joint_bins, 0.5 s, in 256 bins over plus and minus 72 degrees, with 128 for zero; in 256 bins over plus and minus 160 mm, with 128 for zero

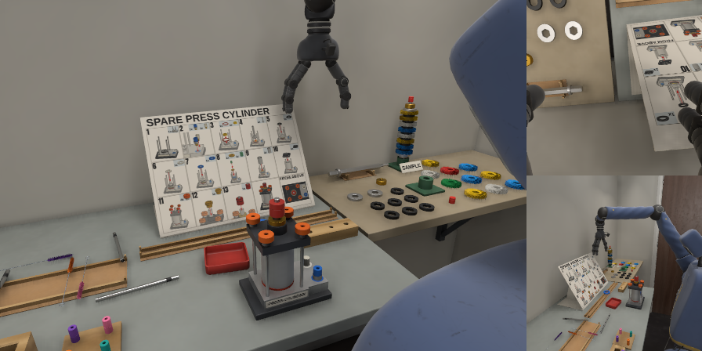R joints 148 4 -137 74 -76 65 53, 801 -40 1072, 0 0 -100, 0 100 0, 142, tips 0 -83 177, 15 81 179, -15 81 179. Torso joints 320. Base. Camera -102 290 1234, 91 -18 -36, -20 -98 -2

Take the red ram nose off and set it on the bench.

129 127 127 128 129 129 128 182 128 136 128 128 113 128 128 113 128 128 128 128 128
